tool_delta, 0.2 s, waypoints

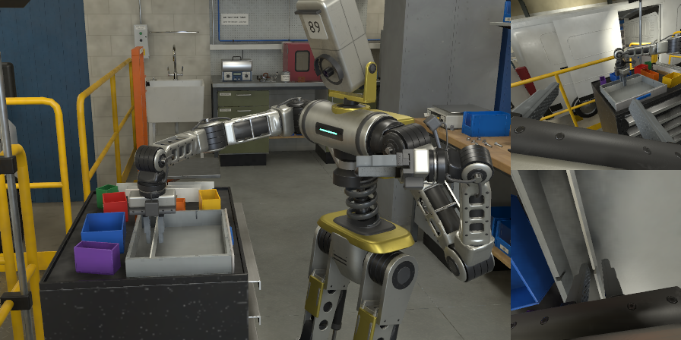R -252 551 1359, -1 100 7, 99 0 10, 20. L 213 300 1108, -98 7 20, 21 41 89, 110. Base. Camera 586, 0 27 96, 100 0 0

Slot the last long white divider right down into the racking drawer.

R505500485501500499500 L500500500 B500500500
